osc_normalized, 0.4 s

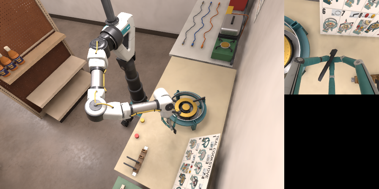R 531 -275 175, 29 -12 -95, -37 -93 0, 3, tips 0 -12 198, 3 4 199, -5 4 198. Base. Camera 724 -667 1222, -41 41 -82, 83 54 -14

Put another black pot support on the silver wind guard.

[0.268, 0.481, 0.104, -0.009, -0.011, -0.251, 0.93, 0.000, 0.000, 0.000, 0.007, -0.003, 0.005, 0.000, 0.000, 0.000, 0.000, 0.000, 0.000]
